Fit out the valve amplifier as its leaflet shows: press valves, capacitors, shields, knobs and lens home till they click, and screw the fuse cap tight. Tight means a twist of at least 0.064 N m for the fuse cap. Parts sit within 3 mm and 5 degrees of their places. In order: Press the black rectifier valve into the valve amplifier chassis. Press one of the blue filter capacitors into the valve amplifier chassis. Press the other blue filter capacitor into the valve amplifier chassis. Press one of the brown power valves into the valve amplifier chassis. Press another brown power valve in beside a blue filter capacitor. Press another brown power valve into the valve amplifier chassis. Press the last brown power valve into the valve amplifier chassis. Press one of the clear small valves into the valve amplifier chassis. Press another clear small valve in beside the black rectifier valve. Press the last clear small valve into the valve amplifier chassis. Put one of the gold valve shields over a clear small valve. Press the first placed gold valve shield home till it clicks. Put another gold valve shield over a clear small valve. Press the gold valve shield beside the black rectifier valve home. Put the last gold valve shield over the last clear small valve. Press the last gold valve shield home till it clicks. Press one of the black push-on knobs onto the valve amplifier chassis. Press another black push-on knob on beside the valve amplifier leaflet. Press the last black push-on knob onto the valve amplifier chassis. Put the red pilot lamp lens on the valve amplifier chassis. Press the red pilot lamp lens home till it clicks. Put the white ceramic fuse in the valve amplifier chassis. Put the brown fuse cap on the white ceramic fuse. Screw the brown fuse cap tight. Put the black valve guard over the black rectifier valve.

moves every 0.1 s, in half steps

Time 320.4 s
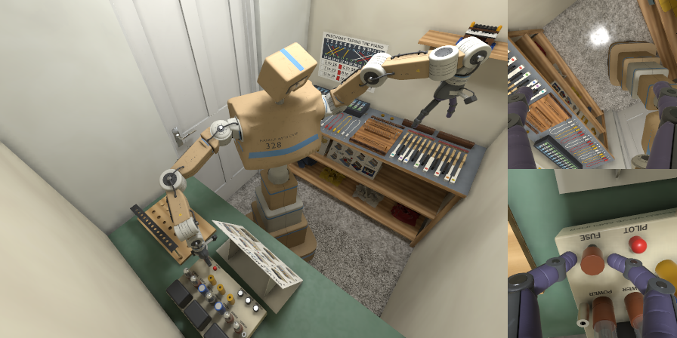C548 R425778369500600500566500425032t500475646i500524647e407682413 L653639433500600500405500469126t500575646i500426647e607607469

R500496503500388500500
R502496504500390500500
R500496503499388501500
R500496503499386501500
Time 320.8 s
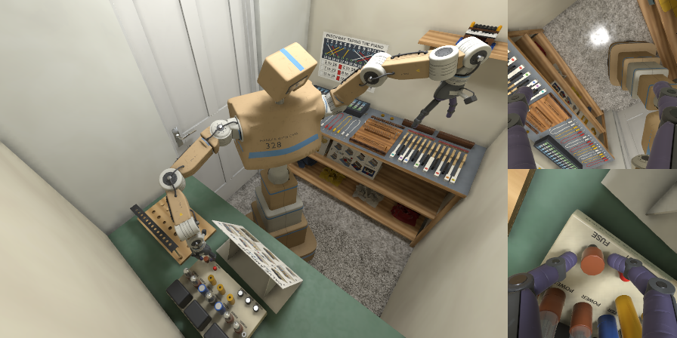C548 R425778369500600500600500495032t500475646i500524647e407681412 L653639433500600500405500469126t500575646i500426647e607607469

R500496503500386500500
R502496504500388500500e507488490
R500496503500390500500
R500496503500390500500
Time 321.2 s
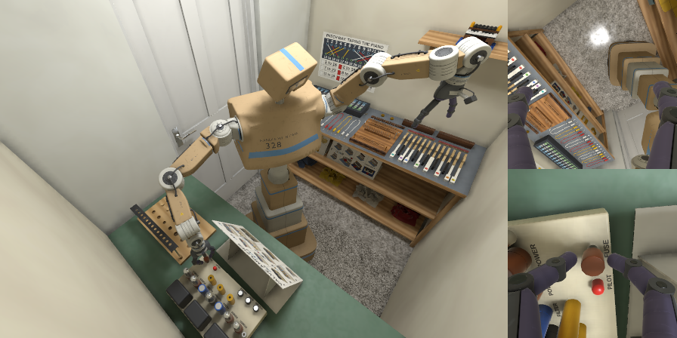C548 R425778369500600500573500569032t500475646i500524647e407678411 L653639433500600500405500469126t500575646i500426647e607607469

R501498501500388500500
R503496503499386501500
R500496503499386501500
R500496503500390500500
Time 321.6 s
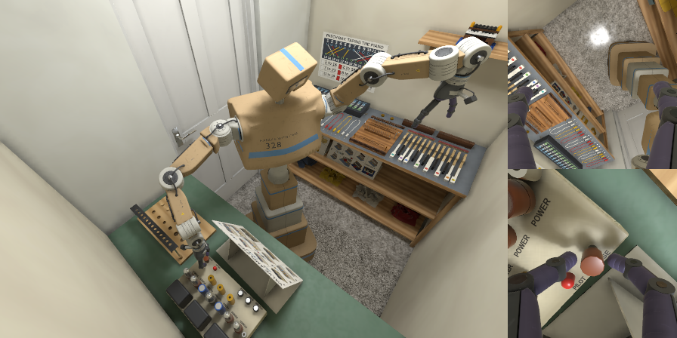C548 R425778369500600500501500600032t500475646i500524647e408677410 L653639433500600500405500469126t500575646i500426647e607607469

R500496503500388500500e510486487
R501496501500388500500
R501496501500388500500
R501496501500386500500
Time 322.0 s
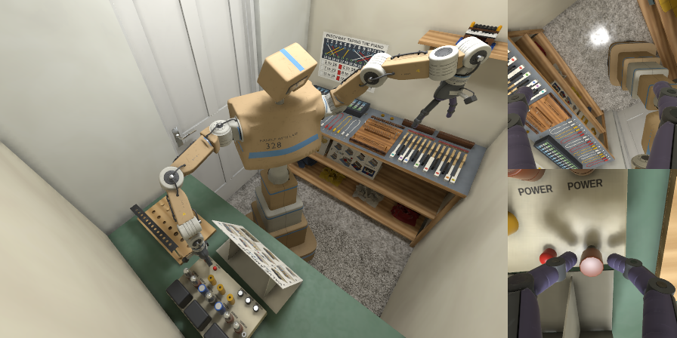C548 R425778369500600500428500570032t500475646i500524647e409674409 L653639433500600500405500469126t500575646i500426647e607607469

R502496504500392500500t500504500i500495500
R501496501499402499500
R500496503500422500500t500504500i500495500
R501496501500454500500t500504500i500495500
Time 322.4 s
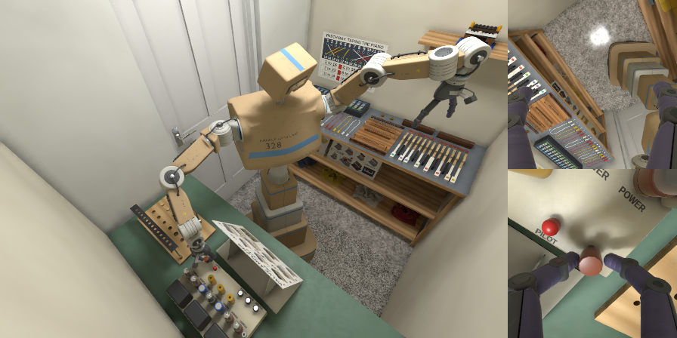C548 R425778369500600500400500508024t500479646i500520647e409672408 L653639433500600500405500469126t500575646i500426647e607607469

R502496504500484500500t500499500i500495500
Ri500498500
Rt500509497i500488495
Rt500519493i500476488
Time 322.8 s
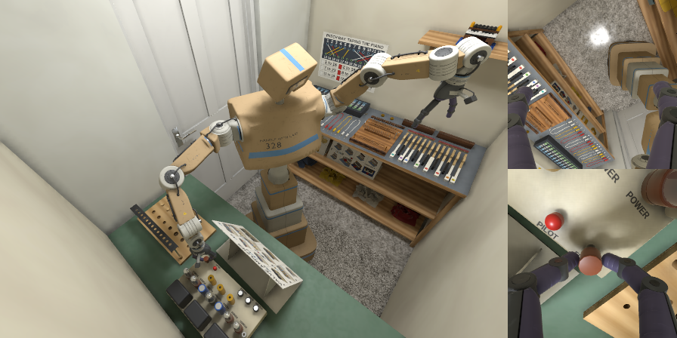C548 R425778369500600500400500501021t500479646i500517647e409672408 L653639433500600500405500469126t500575646i500426647e607607469

R501498501500508500500t500525489i500467482
R500496503500544500500t500523490
R500496503499584501500
R500496503499606501500t500520491i500471485
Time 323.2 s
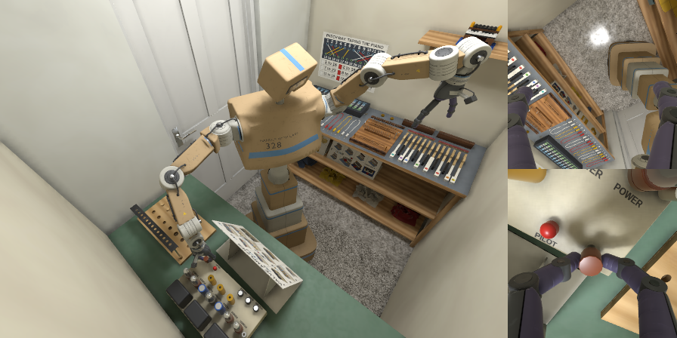C548 R425778369500600500405500531018t500481645i500516646e409673409 L653639433500600500405500469126t500575646i500426647e607607469

R500496503500610500500t500522490i500468483
R500496503500610500500
R501496501500610500500e503506500
R501496501499608501500
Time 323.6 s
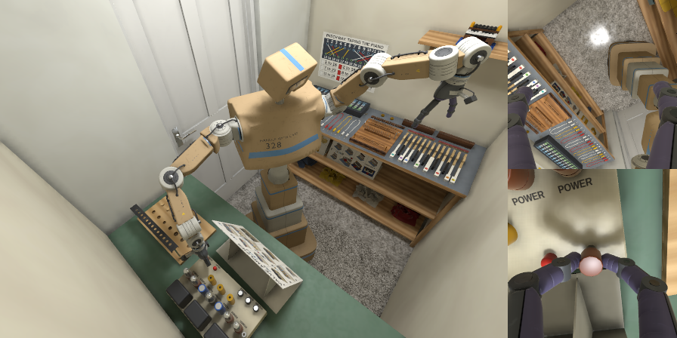C548 R425778369500600500455500589018t500481645i500516646e408675410 L653639433500600500405500469126t500575646i500426647e607607469

R501496501499612501500
R500496503500610500500
R500496503500610500500
R501496501500610500500
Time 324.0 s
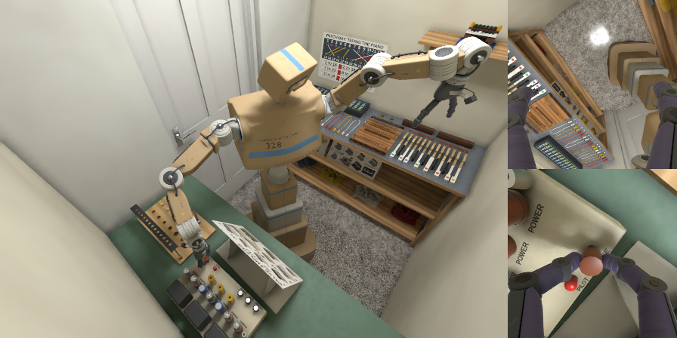C548 R425778369500600500532500595018t500481645i500516646e408678411 L653639433500600500405500469126t500575646i500426647e607607469

R500496500500610500500
R499496501500610500500
R499496501499612501500
R500496503499610501500e503504497
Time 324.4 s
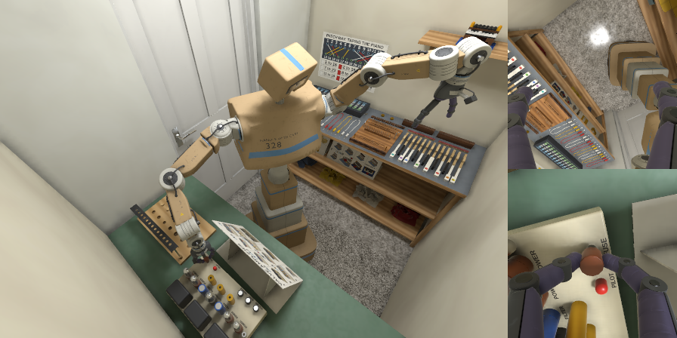C548 R425778369500600500590500543018t500482645i500516646e407680412 L654639433500600500405500469126t500575646i500426647e607607469

R499496501500610500500
R499496501500612500500
R499496501500610500500
R499496501500610500500
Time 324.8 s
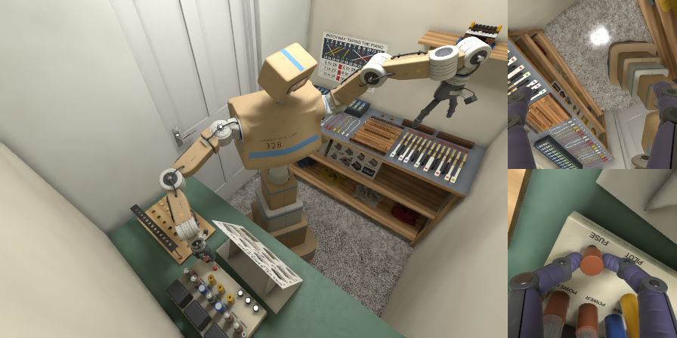C548 R426778369500600500594500467018t500482645i500516646e407681412 L654639433500600500405500469126t500575646i500426647e607607469

R499496501500612500500
R499496501499612501500
R499496501499610501500
R499496501500610500500
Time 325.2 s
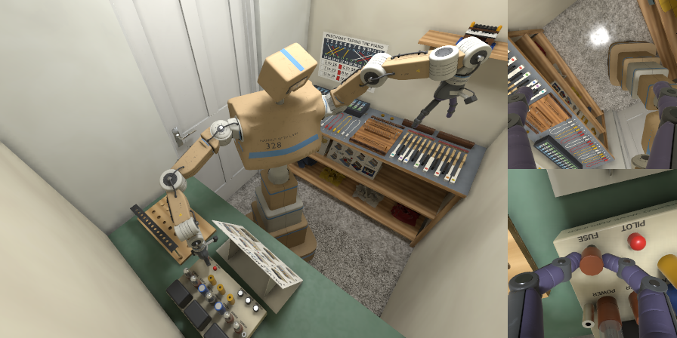C548 R425778369500600500542500409018t500482645i500516646e407684413 L654639433500600500405500469126t500575646i500426647e607607469

R499496501500610500500e507506496
R499496501500610500500
R500496503500612500500
R500498503500612500500
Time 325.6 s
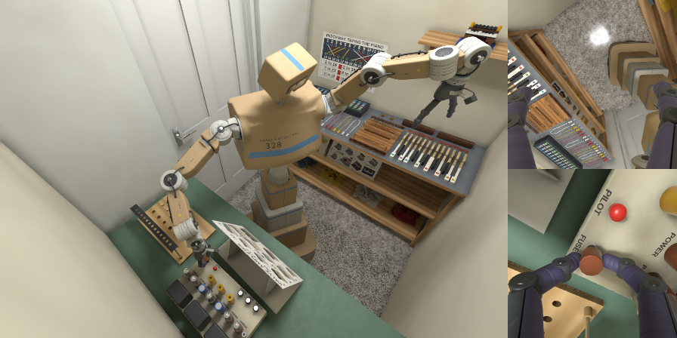C548 R425778369500600500466500406018t500482645i500516646e407685413 L653639433500600500405500469126t500575646i500426647e607607469

R500496503500604500500
R500496503500564500500
R500496503500528500500
R500496503t500519491i500471485
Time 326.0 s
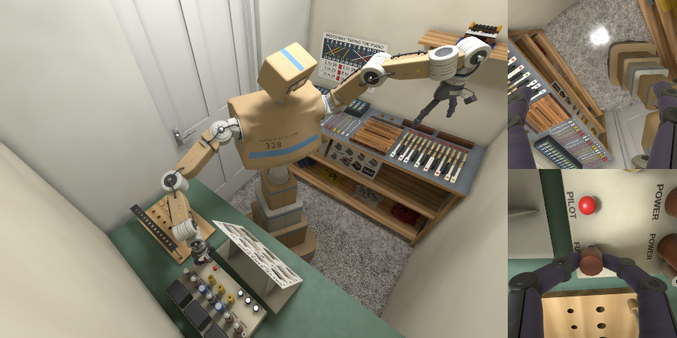C548 R425778369500600500425500434018t500482645i500516646e407687414 L653639433500600500405500469126t500575646i500426647e607607469

Rt500513495i500479491
Rt500508498i500488496
Rt500503499i500496499
Rt500500499i500501500
Rt500498500i500503500
Rt500496500i500504500
Rt500497500
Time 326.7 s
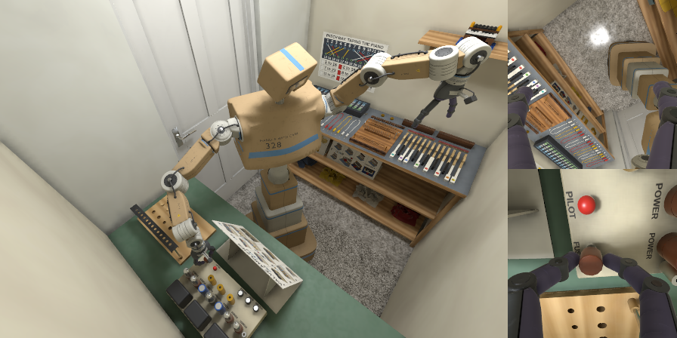C548 R425778369500600500425500434025t500478646i500519646e407687414 L653639433500600500405500469126t500575646i500426647e607607469

Ri500503500
Rt500501500i500503500
R502496504500492500500t500500501
R503496503500454500500i500502500
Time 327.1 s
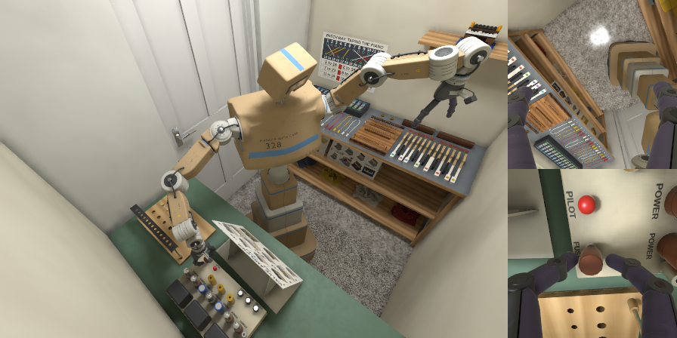C548 R425778369500600500426500433029t500477646i500523647e407687414 L653639433500600500405500469126t500575646i500426647e607607469

R503496503499414501500t500499500
R503496503499392501500e504486490
R500496503500386500500
R500496503500386500500
